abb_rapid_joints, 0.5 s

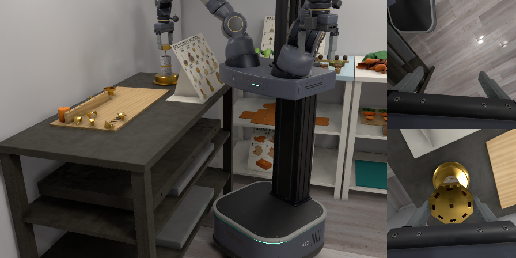R joints 35 26 -60 89 26 59 -24, 146 -648 206, 0 1 -100, 96 28 0, 79. L joints 25 -3 -5 102 -18 71 -31, 311 439 328, 0 0 -100, 9 100 0, 110. Torso joints 584. Base. Camera 1411 1241 581, -57 -74 -35, -79 61 -3
T_ROB_R: MoveAbsJ [34.8,25.9,-60.1,88.7,25.7,59.0,-24.1], vmax, fine, tool0;
T_ROB_R: g_MoveTo 79.4;
T_ROB_L: MoveAbsJ [25.4,-2.7,-5.2,102.4,-18.5,70.9,-31.2], vmax, fine, tool0;
T_ROB_L: g_MoveTo 110.0;
Set_torso [584.1];
Set_base [0.0,0.0,0.0];

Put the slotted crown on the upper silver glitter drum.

T_ROB_R: MoveAbsJ [38.4,29.2,-56.7,90.5,29.2,54.4,-26.7], vmax, fine, tool0;
T_ROB_R: g_MoveTo 69.7;
